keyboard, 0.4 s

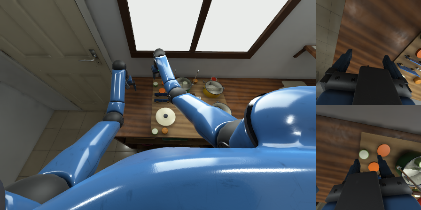R -1 652 647, -4 99 13, 94 -1 33, 53. L -225 647 499, 0 100 0, 97 0 26, 94. Base. Camera 774, 0 87 49, 100 0 0

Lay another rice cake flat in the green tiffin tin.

R> a15 f38 s6
